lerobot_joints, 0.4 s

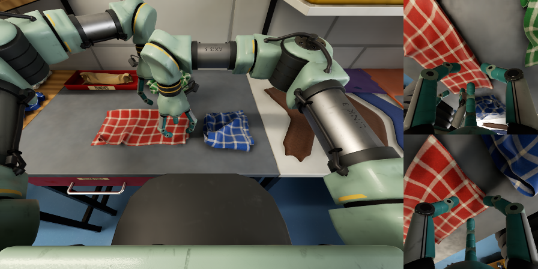R joints 98 2 -90 92 -117 110 37, 435 81 821, -1 0 -100, -95 -30 1, 53, tips 0 -34 147, 30 17 147, -30 17 146. L joints 105 26 -102 76 -107 114 8, 549 159 851, -14 -1 -99, 99 -5 -14, 44, tips 0 30 147, 26 -15 146, -26 -15 146. Torso joints 178. Base. Head 0 52. Camera 102 1 1207, 62 0 -79, 0 -100 0
{"right_j1.pos": 98.0, "right_j2.pos": 1.6, "right_j3.pos": -89.9, "right_j4.pos": 91.8, "right_j5.pos": -117.4, "right_j6.pos": 109.8, "right_j7.pos": 37.5, "right_grip.pos": 37, "right_thumb_x.pos": 0.0, "right_thumb_y.pos": -34.0, "right_thumb_z.pos": 146.7, "right_index_x.pos": 30.2, "right_index_y.pos": 17.4, "right_index_z.pos": 147.0, "right_middle_x.pos": -29.6, "right_middle_y.pos": 17.0, "right_middle_z.pos": 146.5, "left_j1.pos": 105.3, "left_j2.pos": 26.0, "left_j3.pos": -101.8, "left_j4.pos": 76.0, "left_j5.pos": -106.7, "left_j6.pos": 114.2, "left_j7.pos": 8.1, "left_grip.pos": 31, "left_thumb_x.pos": 0.0, "left_thumb_y.pos": 30.0, "left_thumb_z.pos": 146.7, "left_index_x.pos": 25.9, "left_index_y.pos": -15.2, "left_index_z.pos": 146.5, "left_middle_x.pos": -26.3, "left_middle_y.pos": -15.2, "left_middle_z.pos": 146.3, "t1.pos": 178.4, "forward.pos": 0.0, "left.pos": 0.0, "turn_left.pos": 0.0, "pan.pos": -0.1, "tilt.pos": 51.5}

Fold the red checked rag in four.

{"right_j1.pos": 96.4, "right_j2.pos": 1.8, "right_j3.pos": -90.6, "right_j4.pos": 92.5, "right_j5.pos": -118.2, "right_j6.pos": 108.3, "right_j7.pos": 37.2, "right_grip.pos": 37, "right_thumb_x.pos": 0.0, "right_thumb_y.pos": -33.3, "right_thumb_z.pos": 146.7, "right_index_x.pos": 30.2, "right_index_y.pos": 17.6, "right_index_z.pos": 147.0, "right_middle_x.pos": -29.6, "right_middle_y.pos": 17.2, "right_middle_z.pos": 146.4, "left_j1.pos": 103.6, "left_j2.pos": 21.2, "left_j3.pos": -101.4, "left_j4.pos": 70.3, "left_j5.pos": -105.1, "left_j6.pos": 114.4, "left_j7.pos": 4.5, "left_grip.pos": 31, "left_thumb_x.pos": 0.0, "left_thumb_y.pos": 29.7, "left_thumb_z.pos": 146.8, "left_index_x.pos": 25.8, "left_index_y.pos": -15.3, "left_index_z.pos": 146.5, "left_middle_x.pos": -26.3, "left_middle_y.pos": -15.0, "left_middle_z.pos": 146.4, "t1.pos": 178.4, "forward.pos": 0.0, "left.pos": 0.0, "turn_left.pos": 0.0, "pan.pos": -0.1, "tilt.pos": 51.5}
